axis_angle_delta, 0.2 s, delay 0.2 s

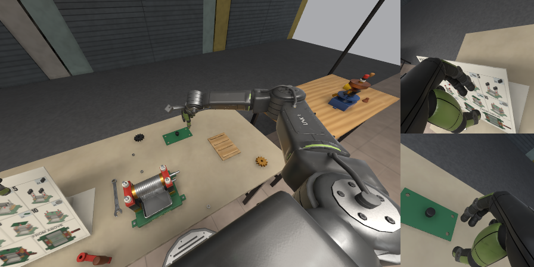R 588 -222 943, 0 1 -100, 99 -14 -1, 41, tips 15 19 125, 24 75 126, 6 75 125, -10 40 66, -22 39 59. L 400 302 1134, 0 0 -100, -73 -68 0, 30, tips 15 -24 125, 24 -70 126, 6 -69 125, -10 -40 66, -21 -39 60. Base. Head -28 47. Camera 93 -37 1423, 60 -32 -73, -47 -88 0

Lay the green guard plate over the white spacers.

right position: 5.4 3.4 -6.3; rotation: -0.04 -0.11 0.99 7.8; thumb: 0.0 0.0 0.0; index: 0.0 0.0 0.0; middle: 0.0 0.0 0.0; ring: 0.0 0.0 0.0; little: 0.0 0.0 0.0
left position: 1.2 3.4 2.4; rotation: 0.04 -0.02 -1.00 8.3; gripper: 3.0; thumb: 0.0 0.1 0.0; index: 0.0 -0.1 0.0; middle: 0.0 -0.1 0.0; ring: 0.0 0.0 0.0; little: 0.1 0.0 -0.1
base: 0.0 0.0 0.0
